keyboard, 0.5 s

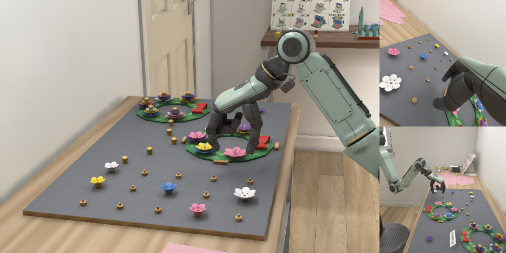R 84 466 1112, -4 100 2, -98 -4 19, 37, tips 19 18 149, 19 95 150, 8 52 89, -14 48 80. Camera 550, -1 35 94, 100 3 0

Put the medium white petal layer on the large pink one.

> d12 f7 s107 e2
